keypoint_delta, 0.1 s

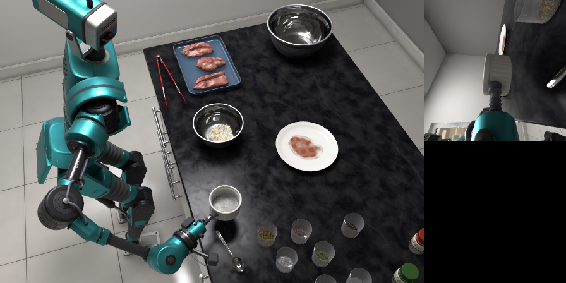R -16 1016 515, 68 8 73, 20 94 -28, 0. Camera 1105, -2 80 60, 100 2 0

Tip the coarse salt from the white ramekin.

R500501500500498499500498500
